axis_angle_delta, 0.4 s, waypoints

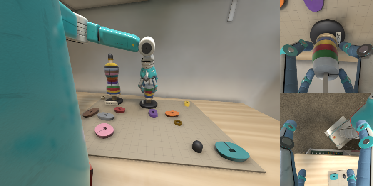R 312 -222 439, -28 -20 -94, -9 98 -19, 126, tips 0 -73 123, 72 0 123, 0 72 123, -72 0 123. L 459 470 124, 26 22 -94, -97 1 -26, 66, tips 0 39 123, 39 0 123, 0 -40 123, -41 0 123. Base. Head 56 18. Camera 129 77 262, 54 78 -31, 82 -57 0

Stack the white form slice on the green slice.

right position: 0.0 0.0 0.0; ring: 0.0 0.0 0.0
left position: -0.1 0.0 -0.1; rotation: -0.27 0.96 0.08 0.3; gripper: 6.9; thumb: 0.0 1.3 0.0; index: 1.3 0.0 0.0; middle: 0.0 1.0 -0.1; ring: 0.7 0.0 -0.1
base: 0.0 0.0 0.0
head: -0.2 0.1
